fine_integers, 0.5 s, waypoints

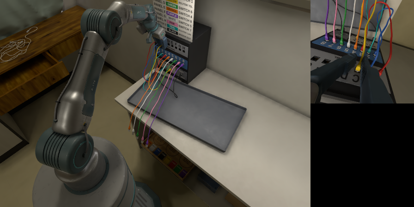R 764 303 991, 37 -1 -93, -1 100 -2, 16. Base. Camera 61 -424 1681, 40 50 -77, 70 -71 -9
76435,30308,99072,-228,27648,-176,1580,0,0,0

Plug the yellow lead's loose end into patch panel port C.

75578,30531,101710,-190,27606,-186,1580,-11,-1,2
